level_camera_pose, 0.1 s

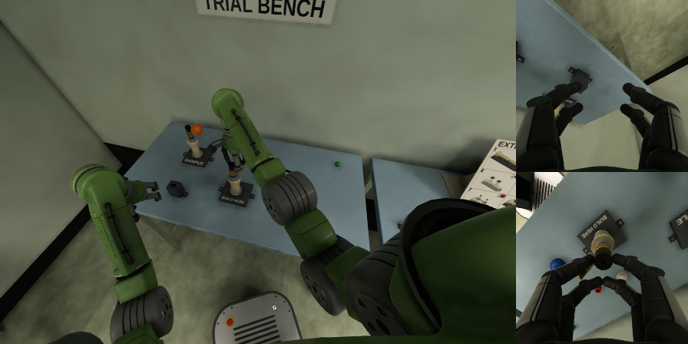R -83 554 478, 0 100 0, -61 -1 79, 24, tips 18 -18 147, 18 22 148, -18 8 143, -18 -7 143. L -395 577 337, -17 91 39, -91 0 -42, 59, tips 18 38 147, 18 -37 147, -18 -38 147, -18 38 146. Base. Head -15 52. Camera 1577, 0 79 62, 100 0 0
R479639370500600500439499579024t500500500i500500500m500500500r500500500 L401644334483591539409500458059t500500500i500500500m500500500r500500500 B500500500 E500500

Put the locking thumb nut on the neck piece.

R477639371500600500408500539027t500496500i500502500m500505501r500495501 Lr500499500 E501500
